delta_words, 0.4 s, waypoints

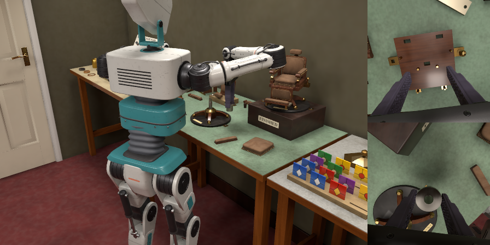R 209 625 1657, 0 100 -1, -41 -1 -91, 52. L -141 676 2100, 0 100 0, -77 0 -63, 76. Base. Camera 753, -1 40 92, 100 4 0

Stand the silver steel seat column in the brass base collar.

R left 69 up 51 away 84 tipaway 0 close 10 L right 0 tipaway 0 B500500500
